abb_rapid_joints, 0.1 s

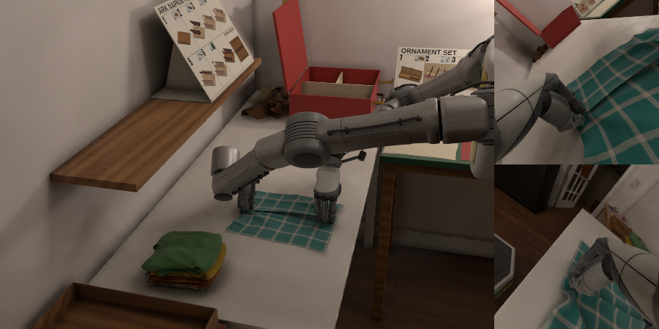R joints 44 36 -66 114 66 -56 -19, 479 16 16, 0 3 -100, -8 100 3, 0, tips 17 40 134, 23 53 135, 6 53 134, -11 51 132. L joints 78 23 -123 42 1 44 79, 729 30 17, 1 -4 -100, -7 100 -4, 3, tips 16 -36 135, 25 -53 135, 7 -56 136, -11 -51 132. Torso joints 740. Base. Camera 125 1362 888, 37 -82 -45, -92 -39 -4
T_ROB_R: MoveAbsJ [43.7,35.8,-66.1,113.7,65.6,-55.7,-19.2], vmax, fine, tool0;
T_ROB_R: g_MoveTo 0.0;
T_ROB_R: Set_thumb [16.8,39.8,133.6];
T_ROB_R: Set_index [23.3,52.6,134.9];
T_ROB_R: Set_middle [6.3,52.9,134.4];
T_ROB_R: Set_ring [-11.2,51.0,131.5];
T_ROB_L: MoveAbsJ [78.0,23.2,-123.3,41.7,1.3,44.0,78.6], vmax, fine, tool0;
T_ROB_L: g_MoveTo 2.9;
T_ROB_L: Set_thumb [16.1,-35.8,134.7];
T_ROB_L: Set_index [25.4,-53.4,135.4];
T_ROB_L: Set_middle [6.6,-56.4,135.6];
T_ROB_L: Set_ring [-11.3,-51.4,131.6];
Set_torso [740.1];
Set_base [0.0,0.0,0.0];

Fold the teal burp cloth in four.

T_ROB_R: MoveAbsJ [43.5,35.8,-66.1,113.4,65.8,-55.4,-19.6], vmax, fine, tool0;
T_ROB_R: Set_thumb [22.2,79.3,113.1];
T_ROB_R: Set_index [19.3,31.6,122.9];
T_ROB_R: Set_middle [5.5,42.5,128.3];
T_ROB_R: Set_ring [-11.2,50.8,131.5];
T_ROB_L: MoveAbsJ [77.5,22.9,-123.4,40.9,1.4,44.3,78.4], vmax, fine, tool0;
T_ROB_L: g_MoveTo 0.0;
T_ROB_L: Set_thumb [22.1,-80.8,111.7];
T_ROB_L: Set_index [19.4,-32.4,123.4];
T_ROB_L: Set_middle [5.6,-43.3,128.6];
T_ROB_L: Set_ring [-11.3,-50.8,131.5];
